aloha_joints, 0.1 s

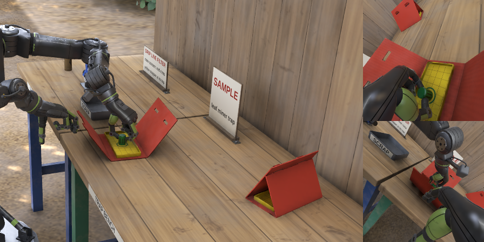R joints 82 43 -83 124 64 -52 29, 416 -11 68, 10 15 -98, 53 83 18, 92, tips 15 -7 125, 23 100 125, 6 100 125, -10 40 66, -21 39 59. L joints 81 39 -85 100 49 -75 68, 564 144 19, 0 0 -100, -100 -4 0, 10, tips 17 -29 107, 18 -63 108, 6 -45 63, -10 -43 56, -22 -42 51. Torso joints 274. Base. Camera 1331 -1326 823, -33 86 -40, 92 39 7
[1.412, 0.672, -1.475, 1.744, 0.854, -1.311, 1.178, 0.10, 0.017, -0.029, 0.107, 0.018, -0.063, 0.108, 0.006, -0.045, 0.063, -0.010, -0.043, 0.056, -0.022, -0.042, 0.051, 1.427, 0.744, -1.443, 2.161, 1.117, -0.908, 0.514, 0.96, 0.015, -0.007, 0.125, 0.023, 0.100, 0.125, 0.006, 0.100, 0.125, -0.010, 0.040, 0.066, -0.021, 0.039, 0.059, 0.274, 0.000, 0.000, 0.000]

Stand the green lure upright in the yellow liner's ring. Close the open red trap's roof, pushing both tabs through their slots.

[1.407, 0.674, -1.477, 1.742, 0.850, -1.307, 1.178, 0.00, 0.017, -0.033, 0.105, 0.020, -0.054, 0.103, 0.006, -0.045, 0.063, -0.011, -0.043, 0.055, -0.022, -0.042, 0.050, 1.427, 0.745, -1.443, 2.161, 1.116, -0.908, 0.515, 0.96, 0.015, -0.007, 0.125, 0.023, 0.100, 0.125, 0.006, 0.100, 0.125, -0.010, 0.040, 0.066, -0.021, 0.039, 0.059, 0.274, 0.000, 0.000, 0.000]
